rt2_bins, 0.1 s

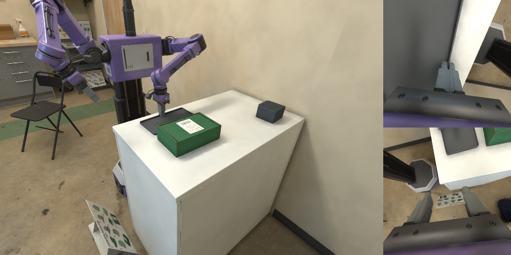R 427 -358 1099, 0 49 -87, 100 0 0, 64. L 430 -28 917, 0 0 -100, -100 -6 0, 3. Base. Camera 1309 -523 1442, -66 54 -52, 61 79 4

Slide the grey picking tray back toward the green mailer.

0 119 117 109 132 132 112 80 128 128 133 128 128 128 191 128 128 128
